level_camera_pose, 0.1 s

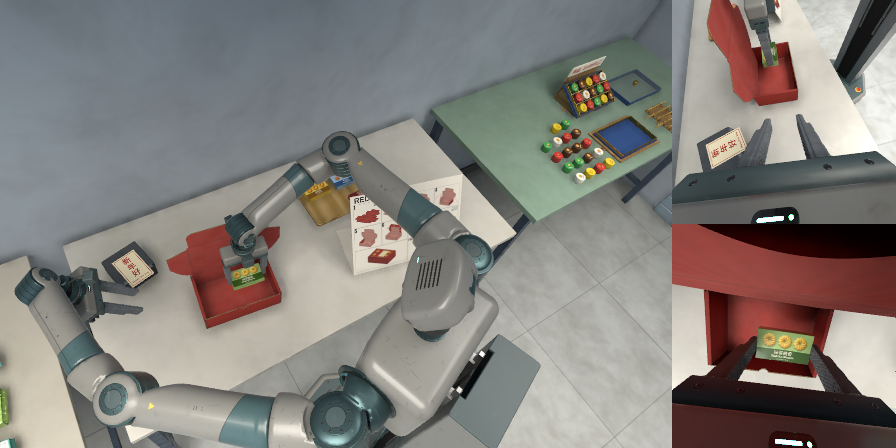R -119 1321 676, 1 100 0, 91 -1 41, 97. L -397 1214 522, 56 79 25, 40 0 -92, 46. Base. Camera 1438, 10 83 56, 99 -12 0
R470830419501600500591499541097 L401804381556579525540500408046 B500500500

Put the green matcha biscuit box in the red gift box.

R459831420501600500592499540096
